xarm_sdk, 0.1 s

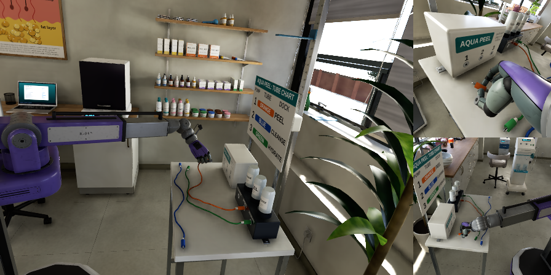R 815 -63 917, 40 3 -92, 8 -100 0, 0, tips 19 37 104, 19 58 104, 7 33 70, -7 29 64, -17 31 56. Base. Camera 172 -1052 1523, 50 79 -37, 86 -50 9
arm.set_servo_cartesian([815.4, -62.8, 917.0, -179.8, -23.8, 4.4])
arm.set_gripper_position(0)
arm.move_thumb(18.9, 36.6, 104.1)
arm.move_index(19.0, 58.1, 103.8)
arm.move_middle(6.9, 32.7, 70.0)
arm.move_ring(-7.5, 29.2, 63.7)
arm.move_little(-17.0, 31.1, 56.2)
base.move(0.0, 0.0, 0.0)

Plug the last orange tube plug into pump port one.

arm.set_servo_cartesian([819.7, -72.7, 915.9, -180.0, -23.2, -5.1])
arm.move_thumb(18.9, 49.6, 94.1)
arm.move_index(21.0, 46.1, 95.8)
arm.move_middle(6.9, 32.7, 69.0)
arm.move_ring(-7.7, 29.4, 62.9)
arm.move_little(-16.9, 31.1, 57.3)
